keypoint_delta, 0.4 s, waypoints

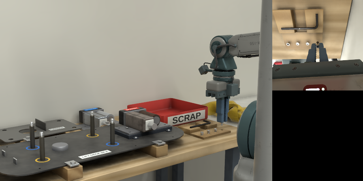R 268 346 1348, 0 100 -1, 75 0 66, 8. Camera 1192, 0 19 98, 100 0 0

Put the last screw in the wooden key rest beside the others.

R501508499506499505494499495
